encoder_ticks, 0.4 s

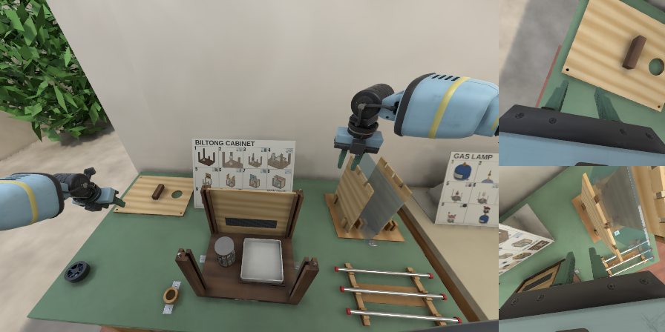R joints 129 45 -120 78 -76 79 55, 570 -362 285, 2 -6 -100, -43 -90 5, 28. L joints 100 43 -117 50 -74 39 5, 650 473 85, 38 0 -92, 0 -100 0, 50. Torso joints 469. Base. Head -6 40. Camera 156 -8 658, 76 -7 -64, -10 -100 0
3512,2555,685,2939,1179,2949,2670,28,3184,2541,715,2616,1200,2488,2108,50,469,0,0,2048,1984,2505

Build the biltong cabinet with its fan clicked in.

3476,2587,708,2831,1188,2968,2380,28,3184,2541,715,2615,1201,2488,2107,50,469,0,0,2048,1984,2506
